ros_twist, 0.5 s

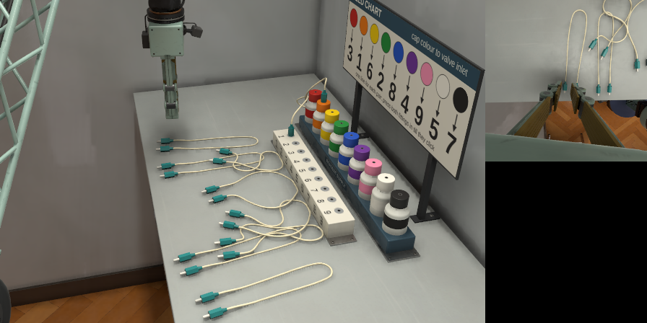R 771 -402 960, 0 2 -100, -99 16 0, 26. Base. Camera -559 -277 1630, 82 -19 -54, -24 -97 -1

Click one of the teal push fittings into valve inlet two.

twist: {linear: {x: 0.005, y: 0.017, z: -0.037}, angular: {x: 0.13, y: -0.03, z: -0.02}}
gripper: {position: 0.026}
cmd_vel: {linear: {x: 0.000, y: 0.000}, angular: {z: 0.000}}
